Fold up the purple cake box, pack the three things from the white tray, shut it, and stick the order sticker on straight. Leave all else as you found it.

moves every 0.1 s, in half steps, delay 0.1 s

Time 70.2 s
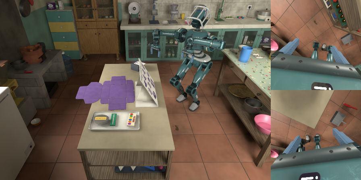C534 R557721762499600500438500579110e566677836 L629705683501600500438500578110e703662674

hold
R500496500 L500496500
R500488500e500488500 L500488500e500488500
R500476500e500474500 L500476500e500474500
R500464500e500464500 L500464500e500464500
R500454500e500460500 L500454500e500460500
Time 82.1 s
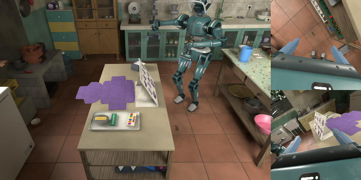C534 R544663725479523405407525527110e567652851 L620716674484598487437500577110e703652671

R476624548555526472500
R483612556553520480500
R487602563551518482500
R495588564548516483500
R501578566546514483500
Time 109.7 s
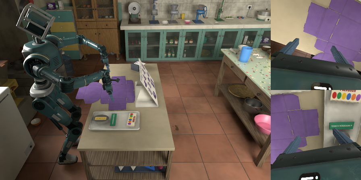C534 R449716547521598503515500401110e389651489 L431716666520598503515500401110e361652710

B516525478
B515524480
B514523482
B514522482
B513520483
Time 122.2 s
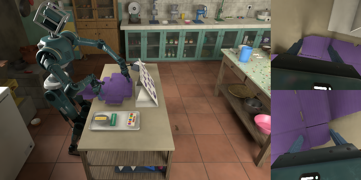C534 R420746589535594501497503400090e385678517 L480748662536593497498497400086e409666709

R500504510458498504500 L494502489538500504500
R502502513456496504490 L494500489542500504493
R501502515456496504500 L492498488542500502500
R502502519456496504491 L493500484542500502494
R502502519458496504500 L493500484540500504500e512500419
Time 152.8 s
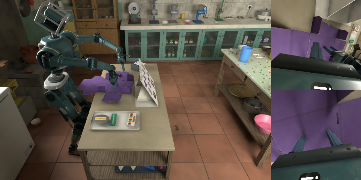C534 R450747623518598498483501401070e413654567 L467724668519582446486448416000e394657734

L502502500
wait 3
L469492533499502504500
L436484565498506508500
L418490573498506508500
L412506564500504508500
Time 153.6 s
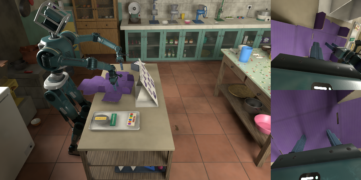C534 R450747623518598498483501401070e413654567 L460723675516583446485448416000e389656740

L410524551
L412538544
L418558531e446494526
L433572517
L456570504
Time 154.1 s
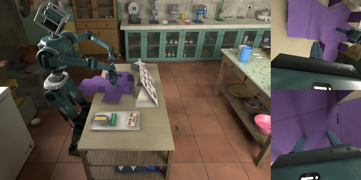C534 R450747623518598498483501402070e412654567 L437730688512583446486447416000e370654751

L479556492
L493532476
L495512464
L495500466
L497492475
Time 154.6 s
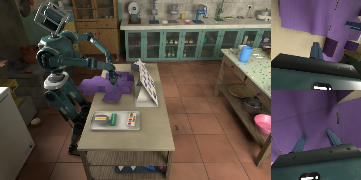C534 R450747623518598498483501402070e412654567 L430742684512583446486447416000e370658750

L495484466
L491476451502500500500
L492476447
L494484450502500498500
L492494449e527498487
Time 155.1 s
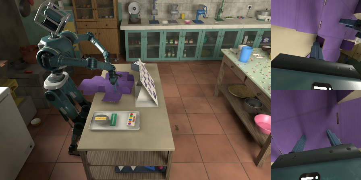C534 R450747623518598498483501402070e412654568 L428738673512584447486448416000e373657749

L492502449e532502482
L493512454502500500500e531512480
L492522458
L493528464
L495530473
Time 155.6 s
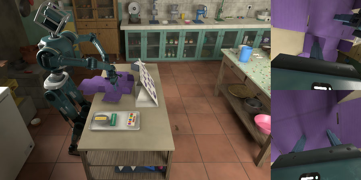C534 R450747623518598498483501402070e412654567 L426739660513584448485449415000e381659744

L498528481
L498524487
L500520492502500500500
L499516494
R500508500 L499514494
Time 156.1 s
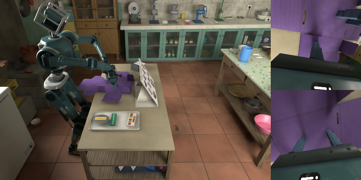C534 R450747623518598497483501402070e412654568 L425745655513585448486450415000e384663741

L499514494
hold
hold
R499472496500500502480e504474493 L495476517500500498540
R500436490e506450481 L489438543504498493540
R515418478500500502500e504446470 L493416556510496480540
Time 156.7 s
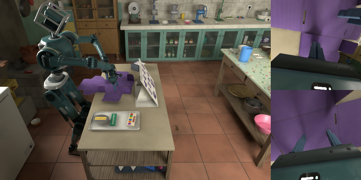C534 R450743623517598498483501402065e413652567 L424742658514585449485451414007e383662742

R524426470499500504500e502460468 L494424552516494469538
R541442459501500506500e500474469 L502450539522490462500
R552458453501500506500e499486475 L507474524523490458500
R560470447501500506500e500500480 L509490516526490454500
R562478447501500506500e500508488 L506500511526488454500
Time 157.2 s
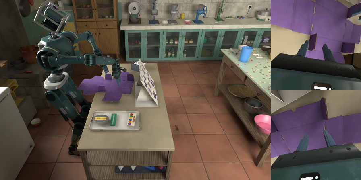C534 R460726613513599498483500401050e413642559 L424727669545583467479474406050e369655751

R564486445501500506500e501512496 L494504509524488454500
R561494449501500506500 L482510511523490456500
R551496457501500504500 L467514510517494467500
R535498470502500502500 L464514509508496481500
R517500485500500502500 L475510505
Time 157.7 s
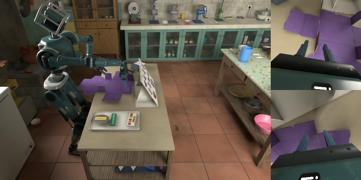C534 R474723600508600499483500401050e413646558 L420729671573567486482498402050e369666749

R507500495
hold
hold
hold
R504516501500500498500 L517514497500500498500
R508534502499498496500 L534528495
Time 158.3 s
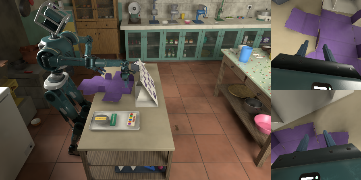C534 R477723598507600499483500401050e413647559 L417730672575565487483500401050e368667749

R508542502499498496500 L540534494
R508538500 L538532495502498500500
R504530499500500498500 L529524496
R504520501501500496496 L521516496500500500496
R503510505 L509510494e512500492
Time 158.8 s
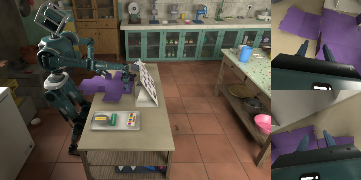C534 R478732598509600499484500401050e412654562 L425738671576564488484501401050e373672745

R503504507498500500496 L502504492500500500496
R501502506 L499500496500500500496
R500502502500500500496
L500500500500500500496
R500498500500500500496
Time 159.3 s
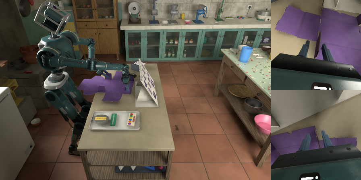C534 R479734599511599498484500401038e412655564 L427740669576564488484500401042e375672743

L500500500500500500496
R500500500500500500496
L500500500500500500496
R500500500500500500496
L500500500500500500496
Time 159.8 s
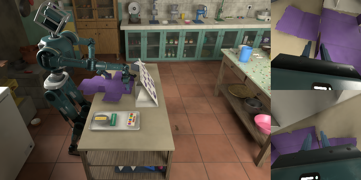C534 R479734599511599498484500401030e412655564 L427740669576564488484500401030e375672743

R500500500500500500496
L500500500500500500496
R500500500500500500496
L500500500500500500496
R500500500500500500496
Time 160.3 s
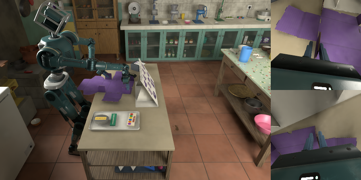C534 R479734599511599498484500401018e412655564 L427740669576564488484500401022e375672743

L500500500500500500496
R500500500500500500496
L500500500500500500496
R500500500500500500497
L500500500500500500497
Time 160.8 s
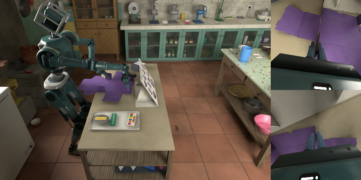C534 R479734599511599498484500401010e412655564 L427740669576564488484500401010e375672743

R500500500500500500497
L500500500500500500497
hold
hold
L498500502
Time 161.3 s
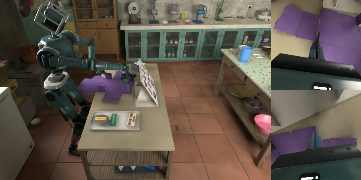C534 R479734600511599499484501401002e412655564 L427739669576564487484500401002e375672743

R504502493498496500505 L493500493502496500500
R505502487498494500500 L488502479502492500505
R506502479498490500500 L484500468500490500500
R509502475500488500500 L479500461500488500500
R509502477500488500500 L479502461500488500500
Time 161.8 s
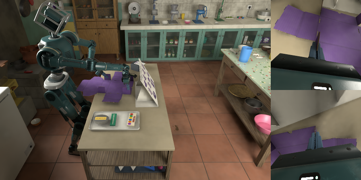C534 R480734597511599499489501401002e412655563 L425739664577564492489500401002e377677740

R506500481496492497500 L485502471500492500500
R498496487495496485500 L493500484
R491490492496498471500e500450439 L497500495502498500500
R485486493497500463500e498444438
R479486494496500458505e493448445
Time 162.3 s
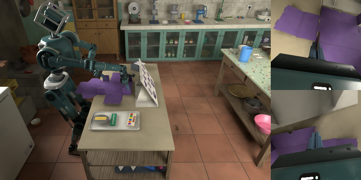C534 R479732595524597499494500400002e412650555 L422740658577564496494501400002e380684733

R474486497495500452500e490466449 L499500504500498500500
R468488498496500450500e489492453
R464494499496498450500e487522454 Le500502500
R460498498495498452500e488538467
R459500500495500454500
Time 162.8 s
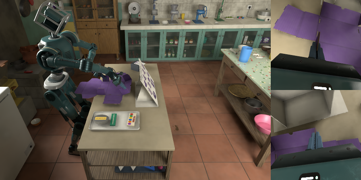C534 R472728595566575497495500400002e409645541 L422740658576564495494500400002e380684733

R459506500496500460500
R459512500497500473500 L501500504502498502500
R459522500499500496500 L509496504504498521500
R459532500500500520500 L516492503504498542500e535462499
R460544498501500535505 L520490502504498550500
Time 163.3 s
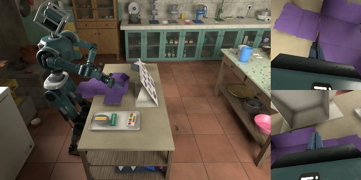C534 R463728596584554496495501400003e407655538 L423739658569572496494500400002e381682733

R462550496500500541500e502488500 L522490502504498552505
R466554497499500547500 L524492501504498554500
R472554496498500551500 L525492499504496554500
R478550496501500547500 L527494499504496554500
R487538495500500541500 L527498499504496552500
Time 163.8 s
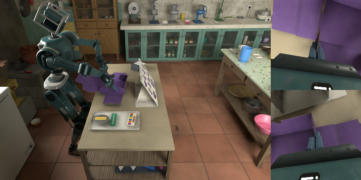C534 R455736596561580498495501400003e407651537 L428737658527596499494501400002e392672731

R489534496499500536500e507488516 L525500499504498552500
R491530494499500535500 L525500499504498552500
R495526495499500536500 L525502499504498552500
R495524495499500536500 L525506499504498552500
R497522495499500536500 L523510498504498552500
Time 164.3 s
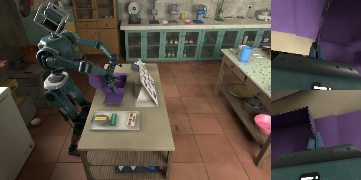C534 R453740596534594499495501400002e408648539 L434737658479598501494500400002e402671719

R496522497499500536500 L523510498504498552500
R496522497499500535500 L518512500505498546500
R496520497498500528500 L516512499505498538500
R495518497498500528500 L514512501502500531500
R495524497500500533500 L510512502503500517500
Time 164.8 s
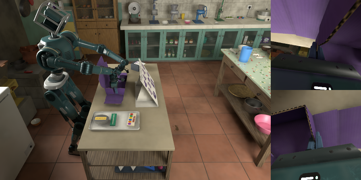C534 R452742596509600500494501400003e409651542 L439739657440580503495500400002e410673696

R496524497500498533500e505526536 L504512501
R496520499500498522500
hold
R498518500
hold
R498516500499500504519
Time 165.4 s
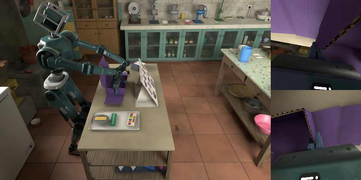C534 R452743596493600501495501400003e410654547 L439740657438578504494500400002e411673689

R499514506
R502502513
R504462513498500500500
R505432503499500496500
R504418499501500496500
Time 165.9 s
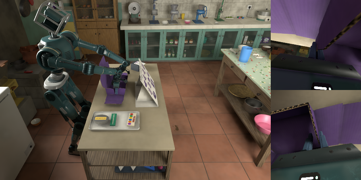C534 R452741598492600500494500400022e411653548 L440740657438578504494500400002e412673689

R502416490503500496478
R496430458508498502500e483456442
R489452422516498509500e468472416 Le501502486
R485480403525498515500
R481500400531496518500
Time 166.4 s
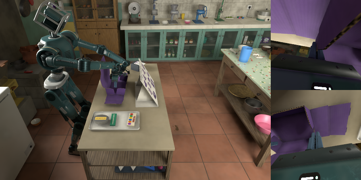C534 R451722592494600505495504400003e406642534 L440740657438578504494500400002e412673688

R480512398535496519500
R481522400536496515500
R487530404536498511500
R490540408537498507500e460542464
R494556419536498503500e478546485
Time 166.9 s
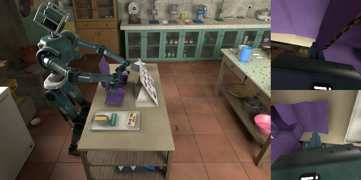C534 R446723564479592534496534406000e392651513 L440740657438578504494500400002e412673689

R497568434531498500500
R500568461519500498500
R500556490506500499500
R502532500
R502510502500500500500
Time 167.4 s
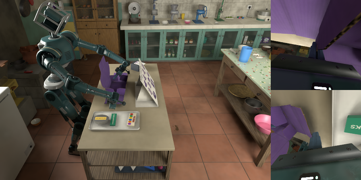C534 R444740547477579557496557418000e390664514 L440740657438578504494500400002e412673689

hold
hold
hold
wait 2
R504502499
hold
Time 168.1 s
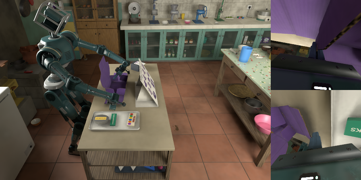C534 R444741547477579557496557418000e390665514 L440740657438578504494500400002e412673689

hold
L497512505501498506500
L499514506502498511500
L499514504503498515500
R502502500 L497514505503500515500
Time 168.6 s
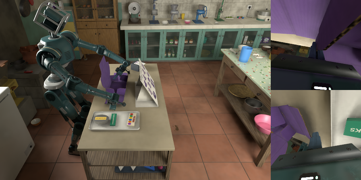C534 R445741547477579557496558418000e390665515 L441740657437578503495500400002e412673687

hold
hold
R505458513496500499540
R510416531490500498500
R515408548483502495500e496434477
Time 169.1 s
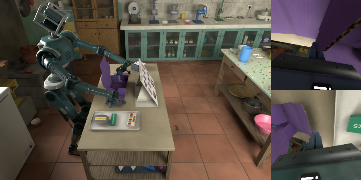C534 R445738548478580556496557418002e390663513 L441740656437577503495500400002e412673685

R520424563475504491500e509436494
R525442576467504489500
R531458588462506488500
R533472592458506485500
R534482595456506485500
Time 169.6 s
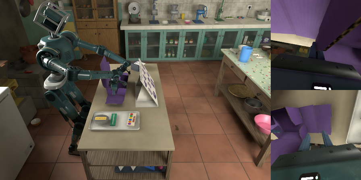C534 R451717569489595530497530405040e394647514 L441740656437577503495500400002e412673685

R534496596458506485500e562458600
R531512592464506487496
R521548569477504491500
R511582545
R506584522498500500500
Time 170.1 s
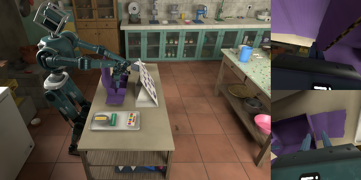C534 R457722592500600500494500400036e409641539 L441740656437577503495500400002e412673685

R502564509500500500496
R503536505
R503514505500500500496
R503502505
R504502503500500500496
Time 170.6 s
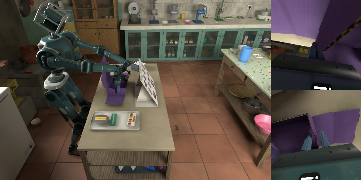C534 R458733594501600500494500400028e410649545 L441740656437577503495500400002e412673685

hold
R502502500500500500496
hold
R502502498500500502496
hold
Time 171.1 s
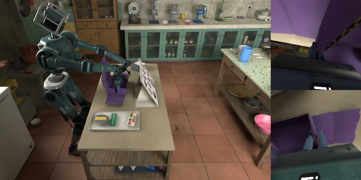C534 R458733594501600500494500400016e410649545 L441740656437577503495500400002e412673685

R504504501500500500496
hold
R502502500500500500497
R502502500
R504502501500500500497
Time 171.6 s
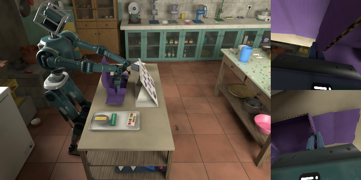C534 R458733594501600500494500400008e410649545 L441740656437577503495500400002e412673685

hold
hold
R503504496500502502497
hold
R501506496499502504500 L495508503501500506500
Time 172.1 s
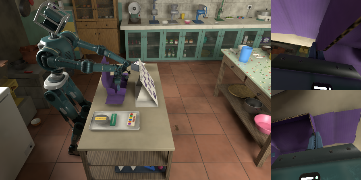C534 R458733595501600501495501400002e410649545 L441740656437577503495500400002e412673685

R499508496499502506505 L500502500502498500500
R493514496499502514500e502508513 L500502500502498500500
R486520497500500522500e505518525
R482526498499500526505e502526529
R482528498501500527505 L500504502
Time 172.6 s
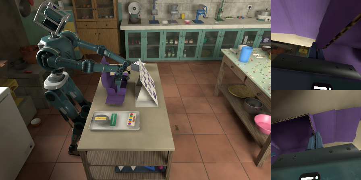C534 R457734595491600501494501400003e411650547 L441739656438578503495500400002e412673686

R486528497500500518500 L497506504501500506500
R495522497 L495510505502502511500
L493512507502502511500
L490514508502502509500
hold
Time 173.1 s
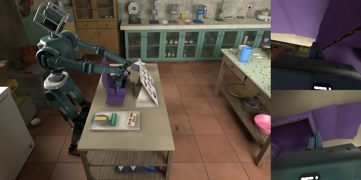C534 R454736595482598502494501400002e411654551 L441740656435576503495500400002e412673682

L488514508502500509500
hold
R503516496
hold
hold
R503512505498500502520 L490516508
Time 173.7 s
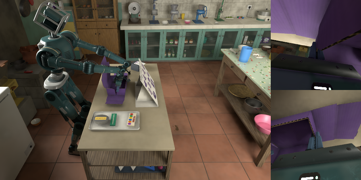C534 R454736595482598502494501400002e411654551 L441740656435576503496500400002e412673682

R504504511498500500500
R506488509501500496500
R509464504500500492500
R510450502498500489500 L490516508503502507500
R505446495500500490478
